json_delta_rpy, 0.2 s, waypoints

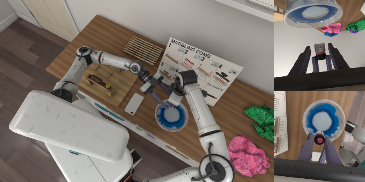R 460 -70 212, 0 0 -100, -95 -31 0, 30. L 458 -60 181, 8 -94 -33, 100 8 0, 52. Base. Camera 145 -154 993, 26 29 -92, 75 -66 0

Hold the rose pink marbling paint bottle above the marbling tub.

{"right": {"position": {"x": 0.0, "y": 0.0, "z": 0.1}, "grip": 0.18}, "left": {"position": {"x": -0.1, "y": -9.2, "z": -3.0}, "rotation": {"roll": 0.1, "pitch": -0.1, "yaw": 0.0}}}
